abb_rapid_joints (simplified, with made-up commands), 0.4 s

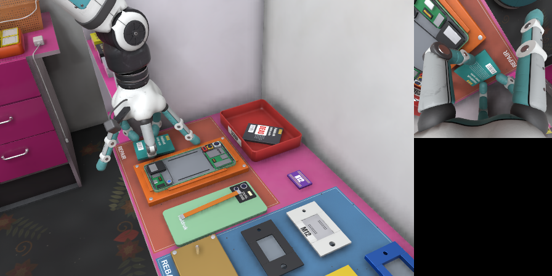R joints -27 30 112 0 37 -65, 496 227 18, 0 0 -100, -4 100 0, 55, tips 0 -35 138, 99 -32 140, 21 29 139, -20 29 139, -96 -30 143. Torso joints 662. Base. Camera 476 -384 491, 18 76 -62, 96 -29 -7
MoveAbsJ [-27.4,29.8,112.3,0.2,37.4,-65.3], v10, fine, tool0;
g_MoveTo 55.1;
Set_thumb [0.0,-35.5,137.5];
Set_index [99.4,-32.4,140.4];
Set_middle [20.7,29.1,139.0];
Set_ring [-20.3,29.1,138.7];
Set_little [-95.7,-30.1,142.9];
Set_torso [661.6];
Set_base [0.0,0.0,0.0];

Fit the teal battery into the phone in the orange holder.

MoveAbsJ [-26.9,28.9,112.2,0.3,38.5,-65.7], v30, fine, tool0;
g_MoveTo 40.1;
Set_thumb [0.0,-27.4,133.4];
Set_index [99.6,-32.6,140.3];
Set_middle [21.7,23.2,137.0];
Set_ring [-21.4,24.2,137.6];
Set_little [-99.9,-32.2,139.7];
